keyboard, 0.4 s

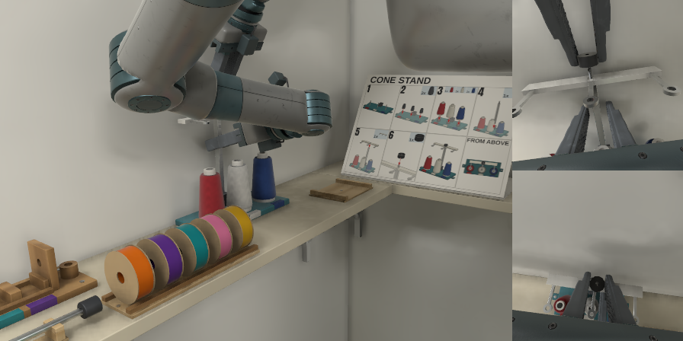R -93 106 1077, -39 86 32, 64 0 77, 27. L -91 208 1076, -73 31 61, 64 0 77, 32. Base. Camera 365, -1 25 97, 100 4 0

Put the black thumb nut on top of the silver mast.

R> f8 x27
